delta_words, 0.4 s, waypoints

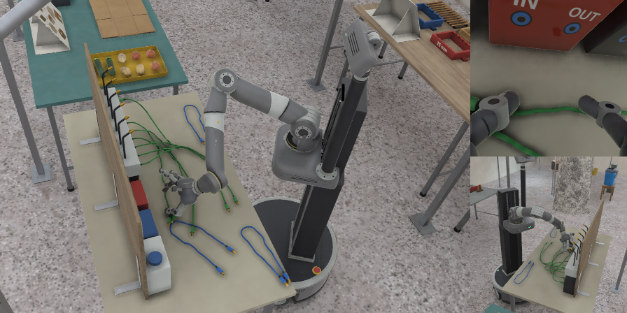R -143 1616 1222, -70 70 14, -18 -36 92, 68, tips 0 -46 174, 30 125 157, 0 46 176, -30 124 157. Base. Camera 2454, 7 73 68, 100 -9 0

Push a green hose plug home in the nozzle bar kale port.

R right 50 away 20 tipaway 2 tipright 1 open 6t500494500i500499501m500500501r500500500 B500500501
